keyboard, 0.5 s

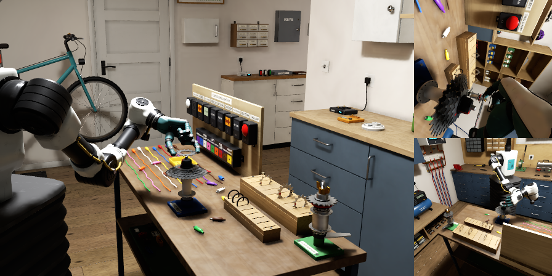R -66 388 1312, 31 50 -81, 93 0 36, 44, tips 15 6 125, 15 86 126, 6 44 70, -10 41 62, -21 39 56. Base. Camera 581, 0 25 97, 100 -1 0

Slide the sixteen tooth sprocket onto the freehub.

> f11 s1 x4
